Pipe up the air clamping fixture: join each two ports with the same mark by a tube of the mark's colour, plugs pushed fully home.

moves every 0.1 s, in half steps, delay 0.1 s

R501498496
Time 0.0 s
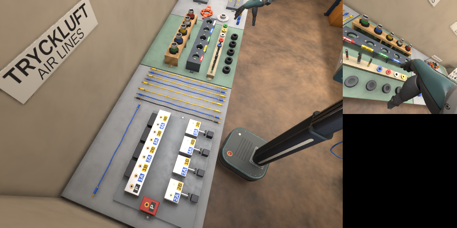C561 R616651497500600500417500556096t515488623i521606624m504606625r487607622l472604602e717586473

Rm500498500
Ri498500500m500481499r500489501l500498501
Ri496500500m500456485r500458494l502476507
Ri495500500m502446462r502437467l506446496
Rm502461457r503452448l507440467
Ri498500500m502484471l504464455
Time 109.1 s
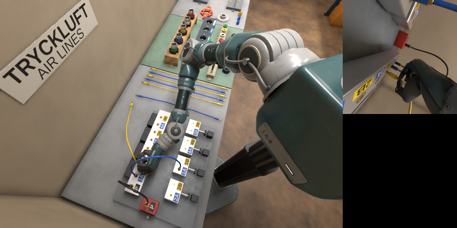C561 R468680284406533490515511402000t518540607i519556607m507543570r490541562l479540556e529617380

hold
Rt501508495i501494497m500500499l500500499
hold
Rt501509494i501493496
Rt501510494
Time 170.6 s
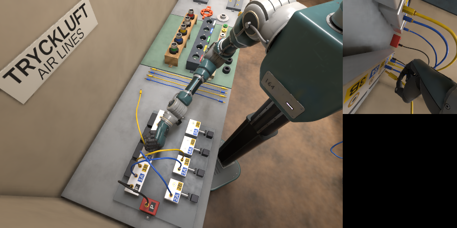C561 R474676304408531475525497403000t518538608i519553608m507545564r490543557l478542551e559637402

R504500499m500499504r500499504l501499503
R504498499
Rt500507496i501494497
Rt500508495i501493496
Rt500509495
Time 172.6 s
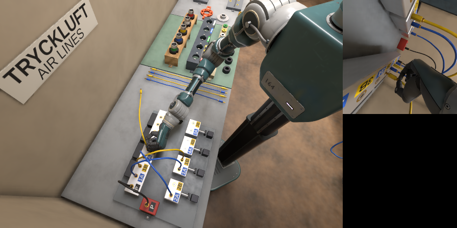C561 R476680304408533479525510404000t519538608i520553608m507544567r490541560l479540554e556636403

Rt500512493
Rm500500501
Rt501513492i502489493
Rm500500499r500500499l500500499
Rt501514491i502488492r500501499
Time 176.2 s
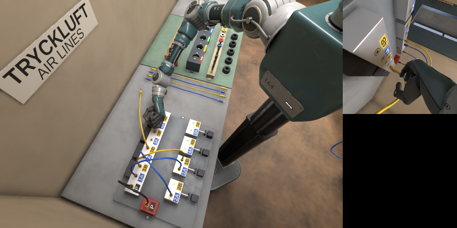C561 R476675331434537435573511432007t518531606i518563608m506543574r490540566l479539559e533603425

R470494577536454481500
R472496573542456484500
R473498568545456488500
R473500566547458489500
R473500566550460493500
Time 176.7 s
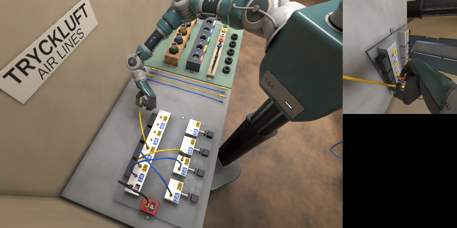C561 R470675350469567432595515471007t518531606i518563608m506543574r490540566l479539559e520592423

R471500567550464497500
R473500568553470501500
R474506570555480502500
R474522572555492506500
R475540568552500509500
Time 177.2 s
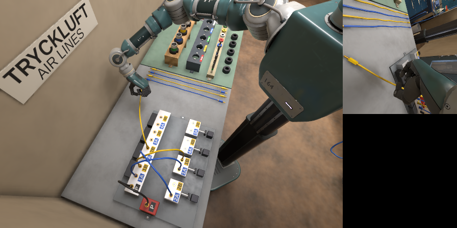C561 R463677370484591463598518503007t518531606i518563608m506543574r490540566l479539559e512591416

R478560562548504507500
R483570553541506506500
R488572542533506507500
R490562532525506507500
R493548523519504505500
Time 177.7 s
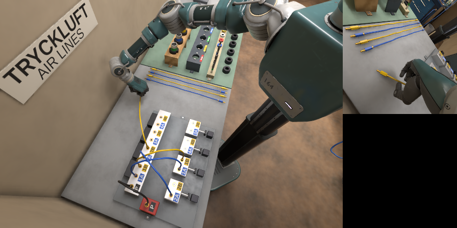C561 R458693386478597498597522506007t518531606i518563608m506543574r490540566l479539559e507596409

R496532517514504502500
R499520510508502503500
R501510504
R502502502502500502500
hold
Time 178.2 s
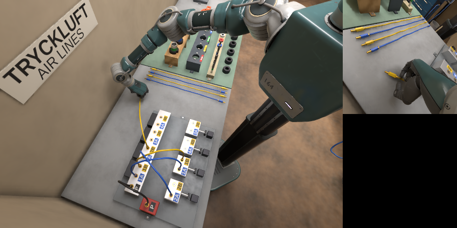C561 R456700390476597507597523506007t518531606i518563608m506543574r490540566l479539559e506601403

R504498497
hold
R504500497
R506504499
R510508499502500500500
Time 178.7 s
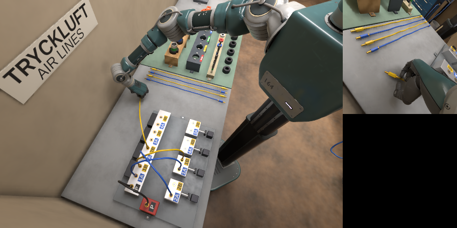C561 R457700390476597507597524506007t518531606i518563608m506543574r490540566l479539559e506601403

R514514498
R514516498
R510516501
R506512499
R504508497
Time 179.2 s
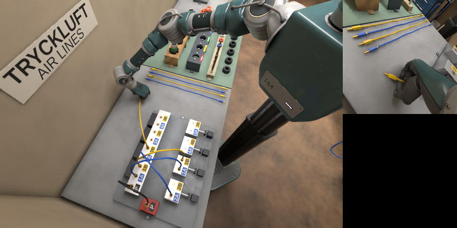C561 R459704390476597508597523506007t518531606i518563608m506543574r490540566l479539559e506603402

R504504497
hold
hold
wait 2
Rt500503500i500496500
Rt500505500i500495500
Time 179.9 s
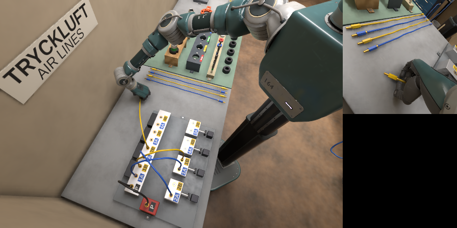C561 R459705390476597508597523506007t518531606i518563608m506543574r490540566l479539559e506604401

Rt500504500i501495500
Ri501495500
Rt500501500i501495500
Rt500501500i500495500
Rt500502500i500495499
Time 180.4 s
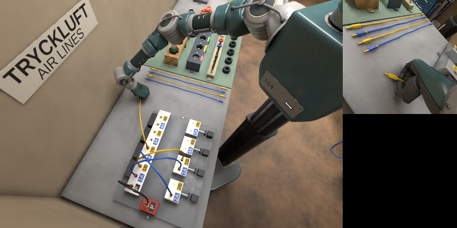C561 R459705390476597508597523506000t518536606i519556608m506543574r490540566l479539559e506604401

Rt500503500i501494499
Rt500504499i501494498
Rt500501499i500498499
Rt500505497i501495496m500500499r500500499
Rt501509495i502491494m500500497r500500497l500500498
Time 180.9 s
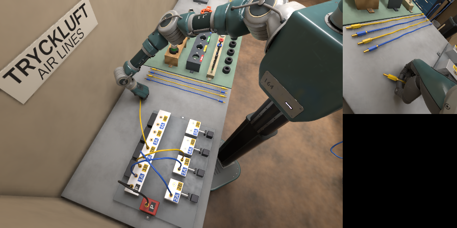C561 R459705390476597508597523506000t518536607i519553609m506543574r490540566l479539559e506604401

R504496499t501511494i502489493l501500497
R504490499m500500497r500500497
R504480499t500509496i500492495m500500497r500500497l501501497
R502466498t500506498i500494497m500500497r500500497
R502460498t500505498i501495497m500500497r500500497l500500498
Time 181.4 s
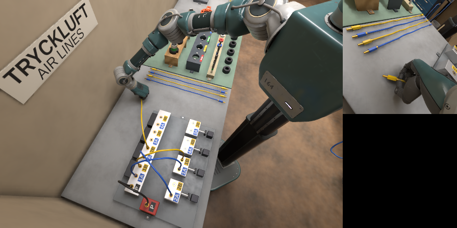C561 R459704390476597508597523506000t518537606i519553608m506544570r490540562l479539556e507602403

R502466500m500500497r500501497l500500498
R504478499m500500497
R504488499502500500500i501494496m500500497r500501498l500501498
Rt500506497
Rm500501498r500501499l500501499
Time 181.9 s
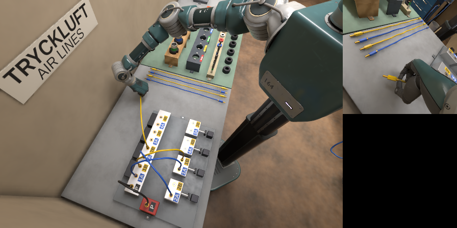C561 R459697390476597508597523506000t518537607i519553609m506544566r490541558l479540553e507598406

Rr500501499l500501499
R504496497t501509495i502491494r499502499l500501500
R507492495496502501500t502516491i504485490m500500501r499501500
R513482490492506501500t503522486i505480485
R524468484486512502500t503522485i505480484m500501500
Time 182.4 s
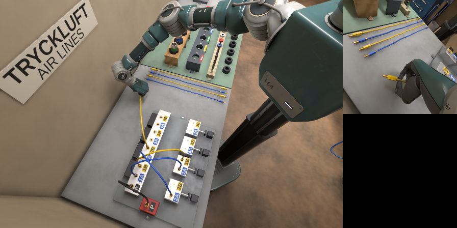C561 R459696389476597508597523505000t518537606i519553608m506545564r490543557l478541552e507598407

R535454477478520503500t503521486r500501499l500500499
R546438469469528508500t502517489i504483488m500501498
R553428462462534513500t502519488i504482487m500500499
R561420457458538518500t503522485i505479484
R562420453459540524500t504525482i506477480
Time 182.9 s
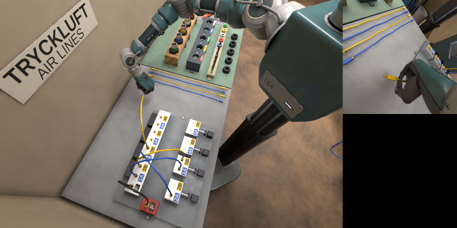C561 R469682382469594490593528477000t518537606i519553608m506546562r490543556l478541551e516587422

R563424449459540528500t504527479i506475477
R565434446460540532500t505530476i507473474
R569450442463538538500
R567466444469536537500t505529476
R550482457479524525500
